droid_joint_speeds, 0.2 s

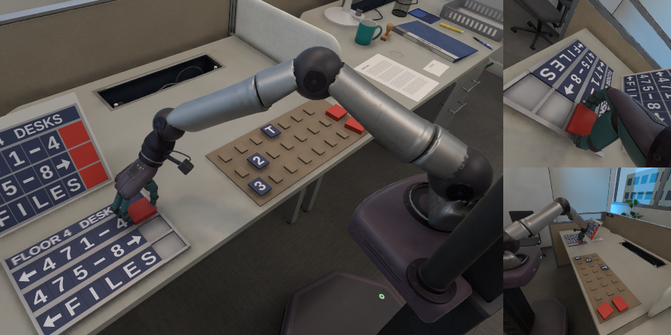R joints -40 68 13 55 30 41 -80, 450 554 29, 0 0 -100, -22 98 0, 57, tips 15 10 124, 23 82 125, 7 82 125, -10 43 56, -22 42 51. Torso joints 629. Base. Camera -141 657 794, 56 -41 -72, -49 -86 10

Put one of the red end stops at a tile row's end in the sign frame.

[0.00, 0.00, 0.00, 0.00, 0.00, 0.00, 0.00, 0.56, 0.001, -0.021, 0.010, 0.004, 0.009, 0.005, -0.004, 0.009, 0.004, 0.000, 0.000, 0.000, 0.000, 0.000, 0.000, 0.000, 0.000, 0.000, 0.00]
